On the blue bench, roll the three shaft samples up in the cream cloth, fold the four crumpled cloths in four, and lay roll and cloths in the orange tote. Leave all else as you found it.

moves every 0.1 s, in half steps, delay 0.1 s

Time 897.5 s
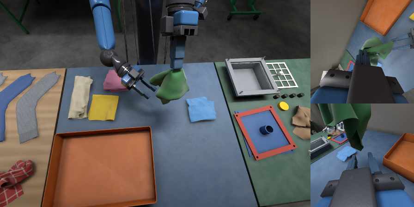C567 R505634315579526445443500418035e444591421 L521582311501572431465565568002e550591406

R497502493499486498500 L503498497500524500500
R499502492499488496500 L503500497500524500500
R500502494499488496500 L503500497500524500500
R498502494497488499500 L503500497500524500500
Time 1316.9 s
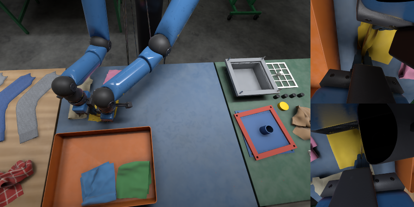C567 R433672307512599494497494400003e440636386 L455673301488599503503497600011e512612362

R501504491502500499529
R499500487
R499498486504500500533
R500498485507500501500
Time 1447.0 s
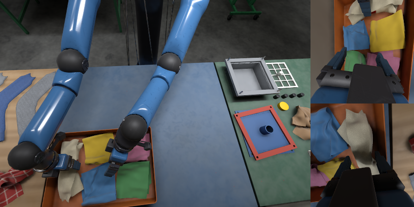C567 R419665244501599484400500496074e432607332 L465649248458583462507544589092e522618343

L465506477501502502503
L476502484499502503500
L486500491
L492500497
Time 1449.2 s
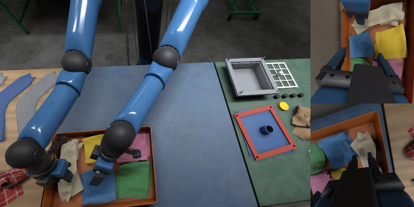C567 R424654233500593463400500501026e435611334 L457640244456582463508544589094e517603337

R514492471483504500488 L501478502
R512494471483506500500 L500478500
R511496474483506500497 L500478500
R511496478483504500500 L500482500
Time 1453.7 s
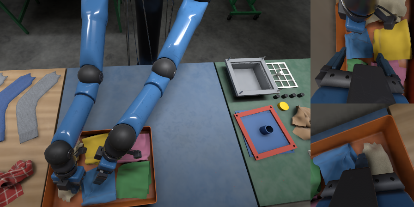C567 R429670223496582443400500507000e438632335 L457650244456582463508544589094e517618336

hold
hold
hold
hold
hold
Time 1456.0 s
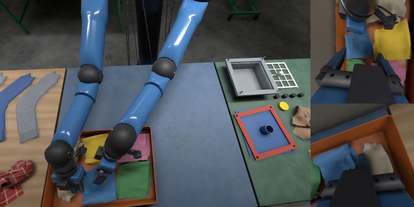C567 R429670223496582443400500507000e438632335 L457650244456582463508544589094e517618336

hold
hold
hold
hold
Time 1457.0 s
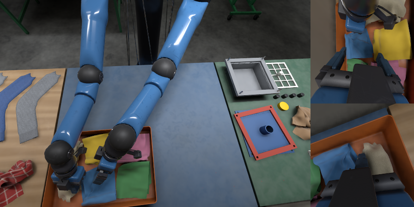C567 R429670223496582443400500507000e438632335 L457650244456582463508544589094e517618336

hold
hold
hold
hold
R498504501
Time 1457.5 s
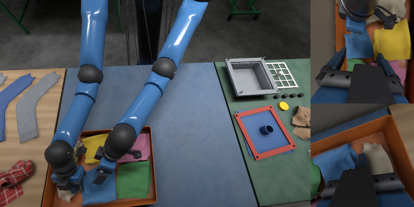C567 R429670223496582443400500507000e438632335 L457650244456582463508544589094e517618336

R498508501
R499510503
R501508502
R501506502
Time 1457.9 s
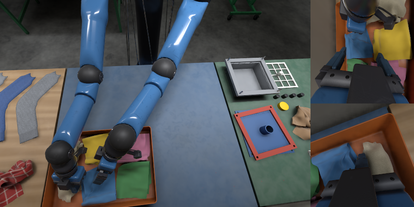C567 R428671223496582443400500507000e438632335 L457650244456582463508544589094e517618336

hold
R500502500
hold
hold
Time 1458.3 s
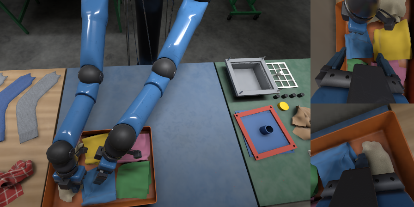C567 R429672223496582443400500507000e438632335 L457650244456582463508544589094e517618336

hold
hold
R499500498
R499502496
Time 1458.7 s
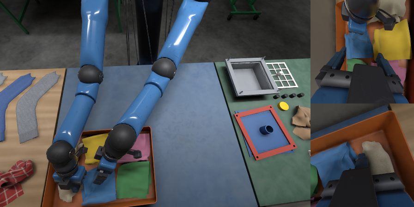C567 R429672223496582443400500507000e438632335 L457650244456582463508544589094e517618336

R500502494
R501500493498500501500
R500500489
R500500489497500499500
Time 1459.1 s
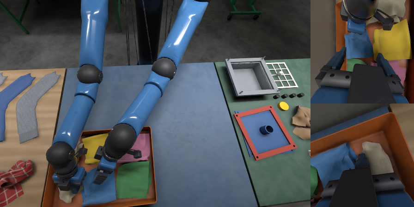C567 R428672222496582443400500507000e438631335 L457650244456582463508544589094e517618336

R500500489
R499500492
hold
R499500498
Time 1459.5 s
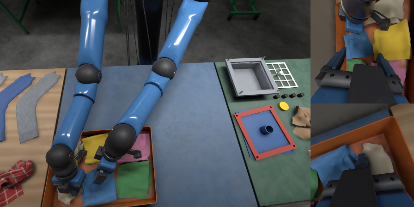C567 R428672219496581442400500507000e438628333 L457650244456582463508544589094e517618336

hold
hold
hold
hold
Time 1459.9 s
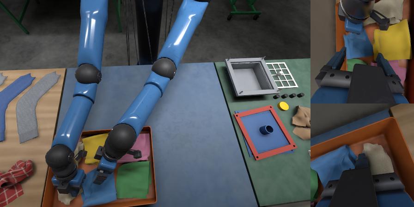C567 R428672219496581442400500507000e438628333 L457650244456582463508544589094e517618336

hold
hold
hold
hold
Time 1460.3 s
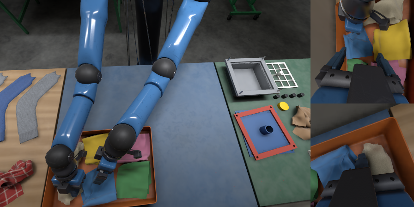C567 R428672219496581442400500507000e438628333 L457650244456582463508544589094e517618336

hold
hold
hold
hold
hold
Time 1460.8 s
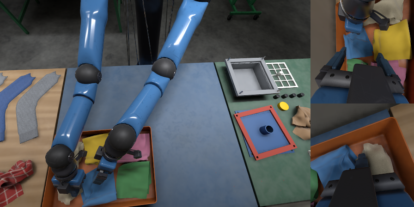C567 R428672219496581442400500507000e438628333 L457650244456582463508544589094e517618336

hold
R501500502
R500500506
R499500509
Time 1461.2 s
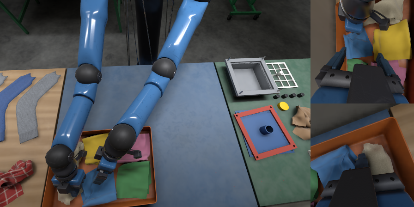C567 R428672219496581442400500507000e438628333 L457650244456582463508544589094e517618336

R498500512503500501500
R498500512
R500500511
R499500509
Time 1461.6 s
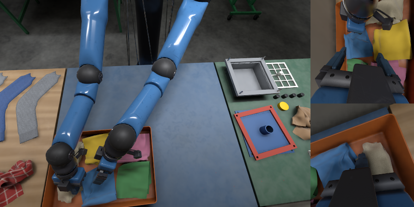C567 R428672221496582442400500507000e438631335 L457650244456582463508544589094e517618336

R499500507
R500496506
R501490504
R504486500
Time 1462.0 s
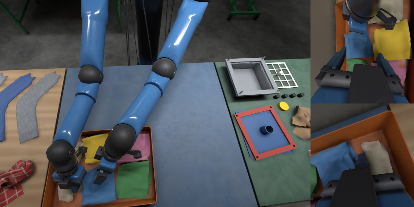C567 R428672223496582443400500507000e438633336 L457650244456582463508544589094e517618336

R504484500
R505490502
R503496501
hold
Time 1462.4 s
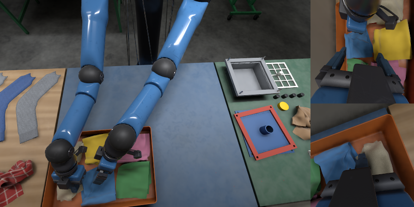C567 R429670223496582442400500507000e438633336 L457650244456582463508544589094e517618336

hold
hold
R498498501 L501496502
R501486502e500486500 L501486502e500488500
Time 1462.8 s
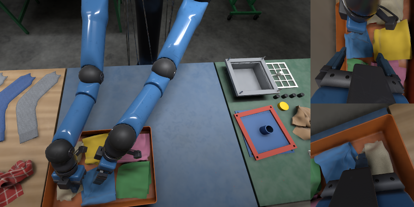C567 R429670223496582443400500507000e438633336 L457650244456582463508544589094e517618336

R501470502e500468500 L500472500e500470500
R501456502e499456498 L500456500e500456500
R499448503e499454498 L501448502e499454498
R500444500e499454498 L501444502e499454498
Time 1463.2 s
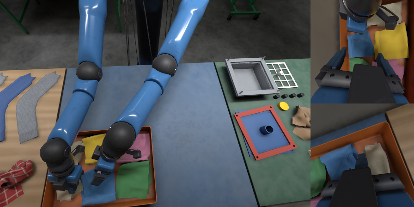C567 R429662223496582443400500507000e438627336 L457643244456582463508544589094e517613336

R500452500e499456498 L500452500e500456500
R500462500e500458500 L500462500e500458500
R500474500e500462500 L498472501e501464502
hold
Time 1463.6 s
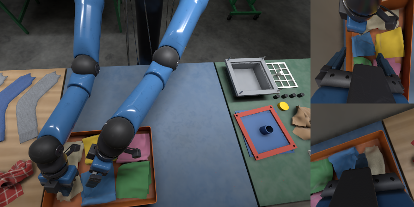C567 R429653223496582443400500507000e438618336 L457633244456582463508544589094e517603336

R501498502
hold
hold
hold
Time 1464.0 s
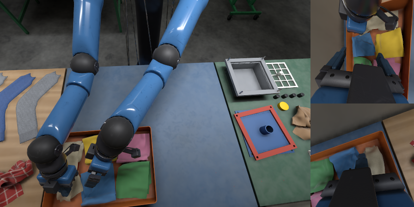C567 R429652223496582443400500507000e438615336 L457633244456582463508544589094e517601336

hold
hold
hold
hold
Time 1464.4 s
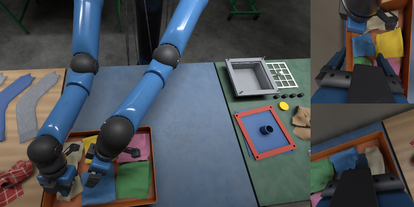C567 R429652223496582443400500507000e438615336 L457632244456582463508544589094e517601336

hold
hold
hold
hold
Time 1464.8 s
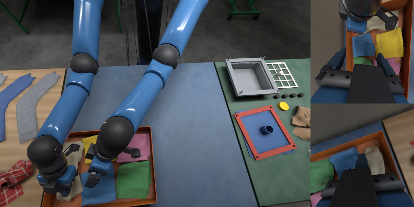C567 R429652223496582443400500507000e438615336 L457632244456582463508544589094e517601336

hold
hold
hold
hold
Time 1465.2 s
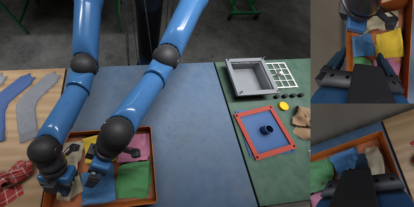C567 R429652223496582443400500507000e438615336 L457632244456582463508544589094e517601336

hold
hold
hold
hold
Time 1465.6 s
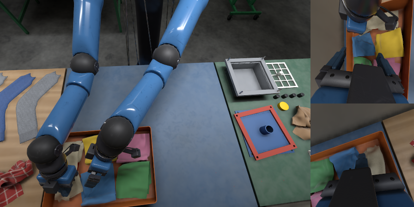C567 R429652223496582443400500507000e438615336 L457632244456582463508544589094e517601336

hold
R499500503502500499510
R496500506506500500500
R492500512508498499500
R491498514511496500519
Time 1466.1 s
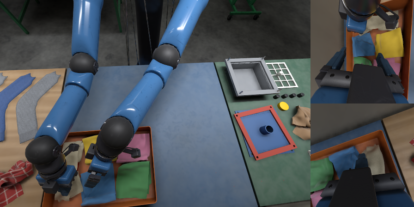C567 R428652224496583445400500506000e438614335 L457632244456582463508544589094e517601336

R488500520515496500500
R486500525517496500515
R485502527519496499500
R484502526521494498512
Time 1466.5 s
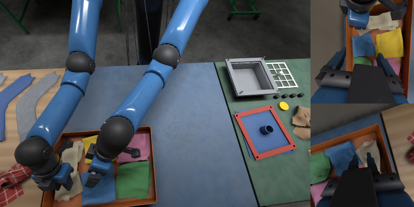C567 R426653229498589455400499503028e436612334 L457632244456582463508544589094e516601336

R484502526519494499500
R484506530520496501514
R487510531520496501500
R487512531520496501514
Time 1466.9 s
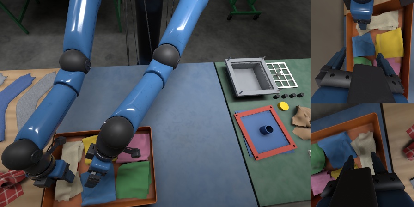C567 R422654236500595470400500499054e433607332 L457632244456582463508544589094e517601336

R487516531520496501500
R488518529517496500500
R491520521513496499500
R496520512509498501500
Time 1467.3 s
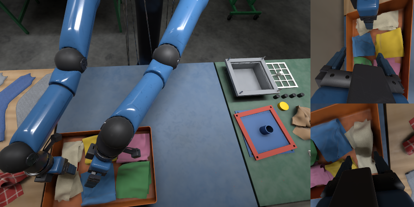C567 R419658241501598481400500496068e432604331 L457632244456582463508544589094e517601336

R500514504
R501508502502500499503
R500504500
hold
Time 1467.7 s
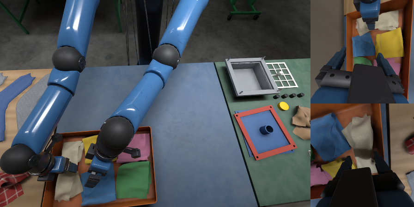C567 R419661242501599485400500496068e432602330 L457632244456582463508544589094e516601336

hold
hold
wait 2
R501502502
R501504504
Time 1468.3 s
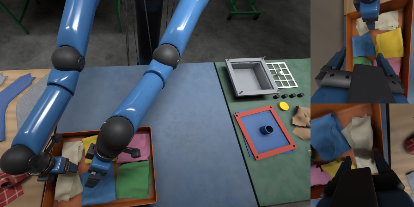C567 R419661242501599485400500496071e432601330 L457632244456582463508544589094e517601336

R500506506
R499508507
R499514509
R501516508
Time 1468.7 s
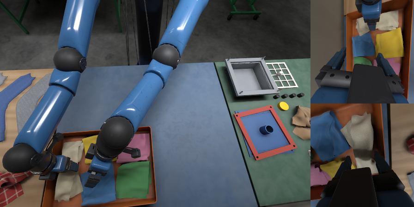C567 R419662243501599485400500496071e432604331 L457632244456582463508544589094e517601336

R500520506
R500520500
R500520500
R500518500
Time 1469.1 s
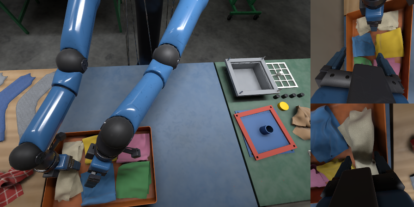C567 R419667244501599485400500496071e432606332 L457632244456582463508544589094e517601336

R500520500
R500518500
R501516502
R501514502
